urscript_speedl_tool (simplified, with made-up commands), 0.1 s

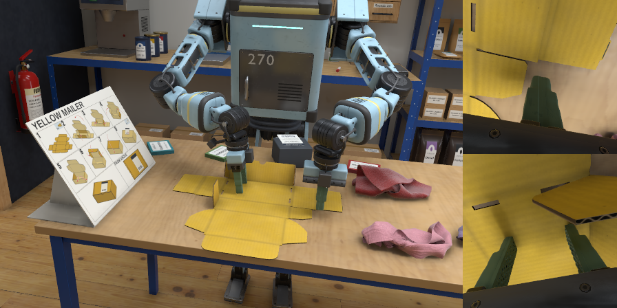R 50 555 1114, 14 99 -3, 20 0 98, 60. L 264 540 974, 0 100 1, 98 0 -20, 0. Base. Camera 571, 1 38 93, 100 -3 0

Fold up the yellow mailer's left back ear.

right: speedl(in_tool([0.000, 0.000, 0.000, 0.00, 0.00, 0.00]), a=5)
right: rq_move(116)
left: speedl(in_tool([-0.001, -0.032, 0.076, 0.00, 0.00, 0.00]), a=5)
left: rq_move(255)
set_base([0.000, 0.000, 0.00])
